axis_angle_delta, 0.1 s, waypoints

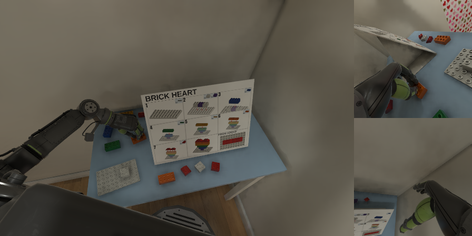R 585 -109 550, -1 0 -100, 100 0 -1, 96, tips 15 -12 123, 21 106 124, 4 106 125, -13 107 122, -28 104 102. L 392 287 36, 6 -16 -98, -28 95 -17, 4, tips 13 -38 124, 24 -57 126, 6 -57 125, -10 -40 66, -21 -39 60. Base. Camera 94 20 652, 58 15 -80, 25 -97 0

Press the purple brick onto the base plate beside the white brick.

right position: 0.0 0.0 0.0; rotation: 0.65 -0.76 0.03 0.1
left position: -3.6 -2.0 -0.5; rotation: -0.14 0.42 -0.89 0.5; gripper: 0.7; thumb: 0.5 0.4 0.1; index: 0.0 -0.1 -0.1; middle: 0.0 -0.1 0.1; ring: 0.0 0.0 0.0; little: 0.0 0.0 0.0
base: 0.0 0.0 0.0
